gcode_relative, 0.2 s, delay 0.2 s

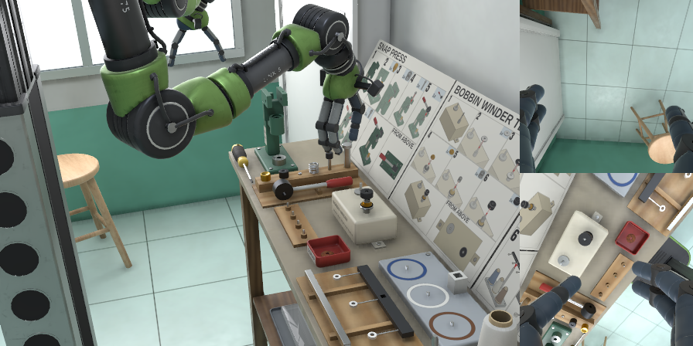R 481 -1 222, -1 -1 -100, -77 -64 2, 55, tips 0 -36 145, 12 36 146, -12 35 146. L 284 730 223, 0 0 -100, -100 0 0, 126, tips 0 75 145, 12 -74 147, -12 -74 147. Base. Camera 123 -1092 689, 16 89 -42, 98 -20 -6

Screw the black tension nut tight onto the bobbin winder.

T1 G91 G1 X0.0 Y0.0 Z0.0 A0.0 B0.0 C0.0 S55.4
